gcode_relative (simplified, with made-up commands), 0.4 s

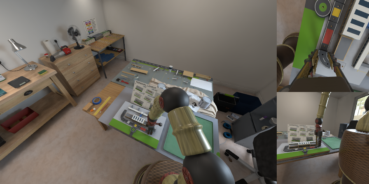R 445 134 69, 0 -1 -100, 100 2 0, 36. Base. Camera 56 203 1045, 67 8 -73, 12 -99 0

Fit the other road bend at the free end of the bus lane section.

G91 G1 X0.7 Y-0.5 Z-5.0 A0.2 B-0.2 C0.0 S27.5
